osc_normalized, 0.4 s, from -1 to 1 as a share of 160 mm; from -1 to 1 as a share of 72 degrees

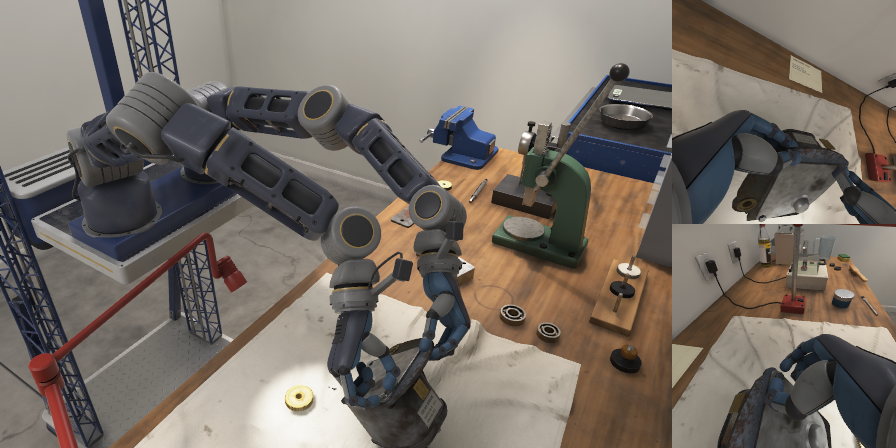R 914 -263 148, 70 1 -71, -19 -96 -20, 6, tips 15 26 91, 15 53 92, 5 36 62, -8 33 56. L 927 -160 154, -6 -96 -28, -74 -14 66, 0, tips 13 -35 104, 18 -46 105, 4 -46 105, -11 -46 102. Camera 1123 -674 704, -48 70 -54, 83 56 -1

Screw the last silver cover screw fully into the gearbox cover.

[0.002, -0.005, -0.003, -0.399, -0.005, 0.403, 0.86, 0.000, 0.000, 0.000, 0.000, 0.000, 0.000, 0.000, 0.000, 0.000, 0.000, 0.000, 0.000, 0.000, 0.001, 0.000, 0.000, 0.000, 0.000, 1.00, 0.000, 0.000, 0.000, 0.000, 0.000, 0.000, 0.000, 0.000, 0.000, 0.000, 0.000, 0.000]
